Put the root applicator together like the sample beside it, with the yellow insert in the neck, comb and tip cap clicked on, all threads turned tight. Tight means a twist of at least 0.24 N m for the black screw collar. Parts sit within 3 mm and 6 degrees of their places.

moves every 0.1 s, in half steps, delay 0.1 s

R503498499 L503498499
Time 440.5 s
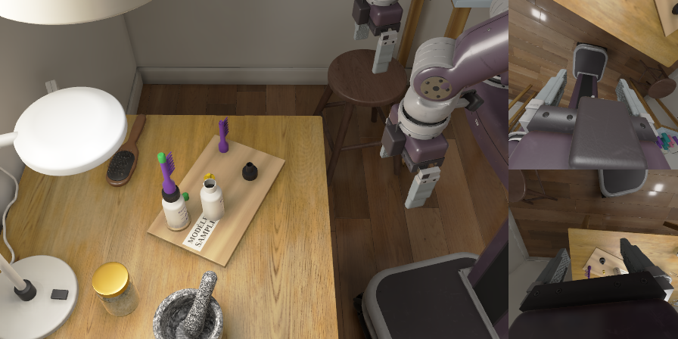C553 R554674450499600501523501403094e601567438 L555672370500600500477499597094e607573352

B505500500
B517500500
B533500500
B546500500
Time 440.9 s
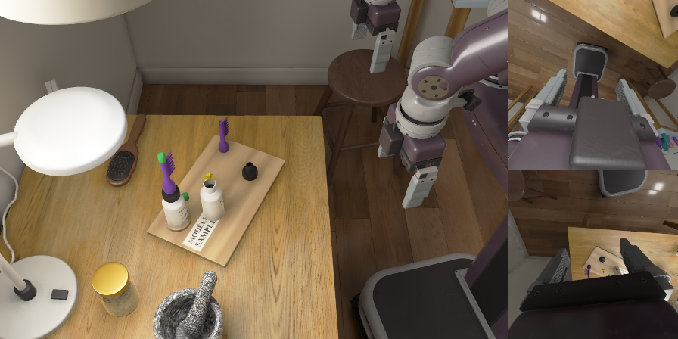C553 R552673449499600500523501403094e598567437 L553672369499600500477500597094e604572351

B553500500
B553500499
B545500499
B532500500
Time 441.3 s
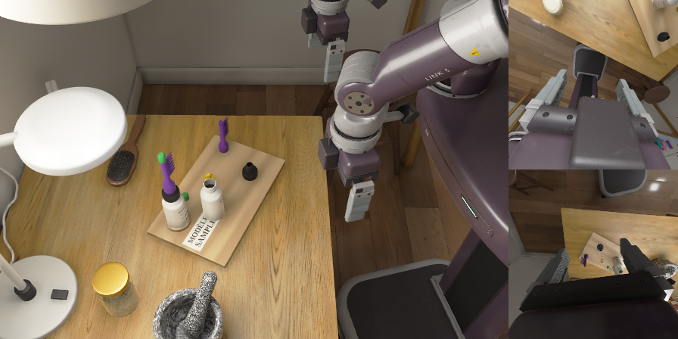C553 R527674444500600501523501403094e578567432 L528673364500600501477500597094e583573347

B515500500
hold
hold
hold
